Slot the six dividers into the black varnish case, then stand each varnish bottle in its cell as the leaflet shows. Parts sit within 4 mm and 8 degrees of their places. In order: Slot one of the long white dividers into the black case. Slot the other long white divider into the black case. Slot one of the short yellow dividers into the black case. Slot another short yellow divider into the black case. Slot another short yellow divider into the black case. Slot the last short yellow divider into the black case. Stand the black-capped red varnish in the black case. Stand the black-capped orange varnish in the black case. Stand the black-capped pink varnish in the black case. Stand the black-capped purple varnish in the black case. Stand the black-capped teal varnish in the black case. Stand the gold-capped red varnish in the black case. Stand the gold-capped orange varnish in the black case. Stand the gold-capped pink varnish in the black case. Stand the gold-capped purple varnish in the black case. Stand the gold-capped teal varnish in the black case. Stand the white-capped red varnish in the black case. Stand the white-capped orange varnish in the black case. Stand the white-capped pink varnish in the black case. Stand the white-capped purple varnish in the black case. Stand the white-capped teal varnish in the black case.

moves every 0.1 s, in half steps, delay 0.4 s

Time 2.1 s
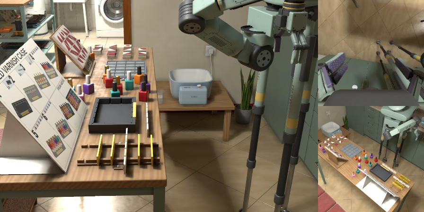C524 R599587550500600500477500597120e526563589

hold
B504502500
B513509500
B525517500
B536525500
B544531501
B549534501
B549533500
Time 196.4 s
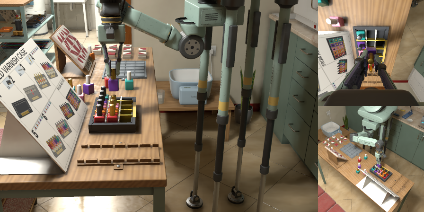C524 R460601558501600490600500505014e452569651

R500506500
R500504500
hold
hold
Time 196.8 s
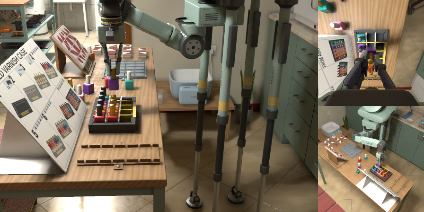C524 R460601557499600499600501504014e455567644

hold
R500516500
R500534502500498500500
R500548502
R500550500
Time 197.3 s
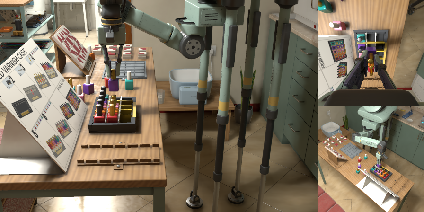C524 R460601557499600499600501504014e455567644

R500540500
R500524500
R500516500
R500510500
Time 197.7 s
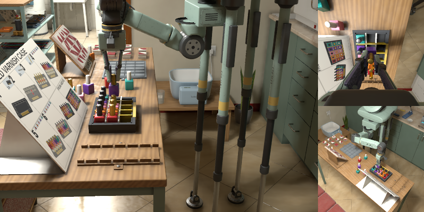C524 R460607558499600499600501505014e453569645

R500506500
hold
hold
hold
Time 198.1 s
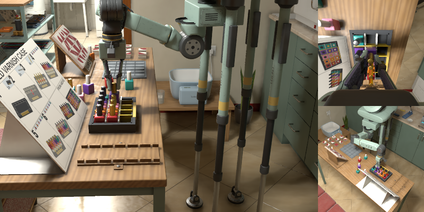C524 R460614558499600499600501505014e451572646

R500502500
R500506500
R500512500
R500516500
R500522500
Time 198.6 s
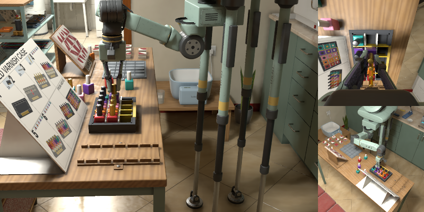C524 R460615558499600499600501505014e451573646

R500524500
R500520500
R500512500500500500512
hold
